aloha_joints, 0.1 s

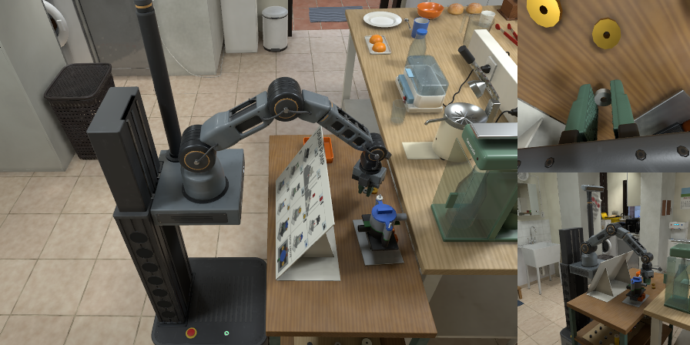R joints -3 52 79 0 48 -54, 607 25 934, 1 0 -100, 84 -55 1, 18. Torso joints 585. Base. Camera 301 -969 1964, -4 72 -69, 100 2 -4
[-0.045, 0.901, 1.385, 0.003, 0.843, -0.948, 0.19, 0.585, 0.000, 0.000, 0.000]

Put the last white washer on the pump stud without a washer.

[-0.027, 0.804, 1.374, 0.000, 0.958, -1.183, 0.00, 0.585, 0.000, 0.000, 0.000]
